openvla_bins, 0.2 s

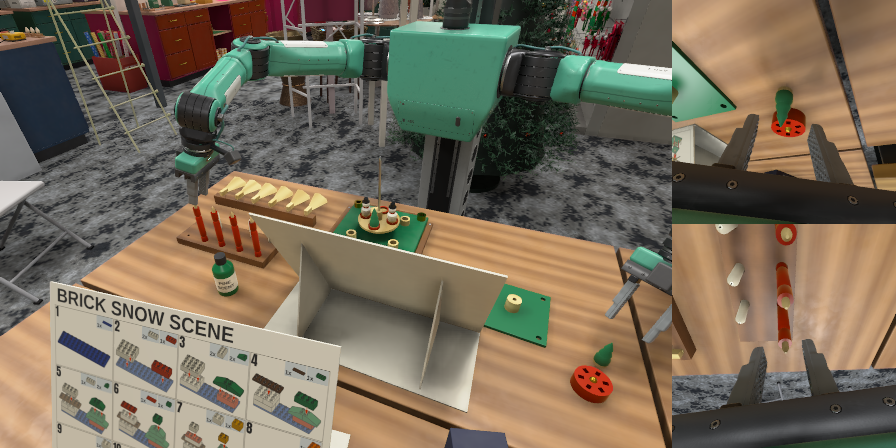R -329 -70 894, -22 76 61, -24 56 -79, 36. L 503 169 639, -41 86 30, 50 48 -72, 50. Base. Camera 606, -3 -82 -57

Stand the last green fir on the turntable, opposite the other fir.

128 128 128 128 128 128 83 121 145 134 128 128 128 115 128 128 128
